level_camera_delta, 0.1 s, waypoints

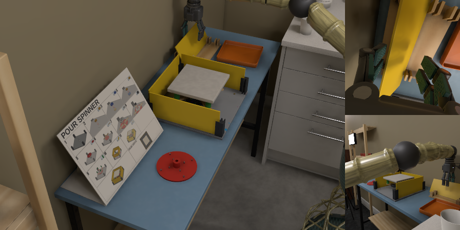R 91 1074 1891, -1 100 -1, 91 1 -42, 72. Base. Camera 1173, 0 64 77, 100 1 0

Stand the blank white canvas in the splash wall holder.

R501465489501500499500 B500500500
